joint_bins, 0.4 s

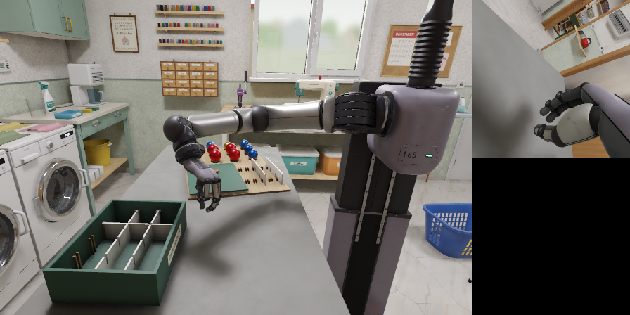R joints 112 116 74 82 -57 -86 -99, 287 -518 997, 22 -1 -97, 46 88 10, 12, tips 12 27 105, 20 51 105, 5 52 105, -9 34 55. Torso joints 823. Base. Camera 815 -370 1315, -93 -14 -34, -15 99 2

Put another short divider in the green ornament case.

126 126 122 156 132 112 107 38 128 128 128 128 128 128 128 128 128 128 128 128 128 128 128 128
